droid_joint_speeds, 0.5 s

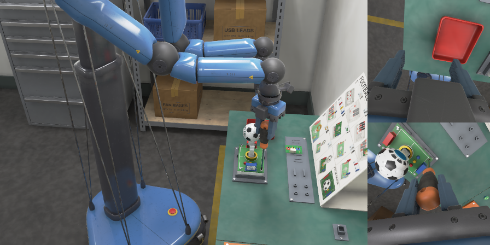R joints -38 43 48 0 -91 126, 548 151 205, 0 0 -100, 100 3 0, 33. L joints 36 -5 103 0 -98 0, 342 409 114, 0 0 -100, 59 -81 0, 82. Torso joints 832. Base. Camera 1123 -775 1045, -57 56 -60, 72 70 -3

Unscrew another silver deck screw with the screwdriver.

[0.01, 0.01, -0.04, 0.00, 0.03, -2.22, 1.00, 0.00, 0.01, -0.01, 0.00, 0.00, 0.00, 0.12, -0.001, 0.000, 0.000, 0.000]
